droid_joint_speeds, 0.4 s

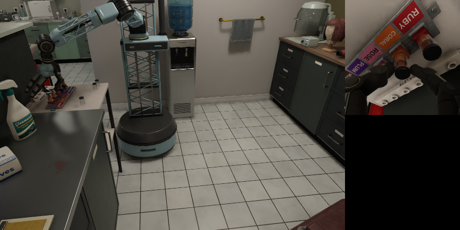R joints 4 69 -62 78 -130 -61 159, 672 -525 948, -12 -19 -98, 70 -71 5, 26, tips 0 -26 176, 30 124 158, 0 23 178, -30 123 158. Torso joints 561. Base. Camera 2019 52 1486, -86 9 -50, 12 99 -2

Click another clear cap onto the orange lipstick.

[0.00, 0.00, 0.00, 0.00, 0.00, 0.00, 0.00, 0.97, 0.000, 0.072, -0.033, 0.000, -0.023, 0.019, 0.000, -0.103, -0.057, 0.000, -0.023, 0.020, 0.000, 0.000, 0.000, 0.000]
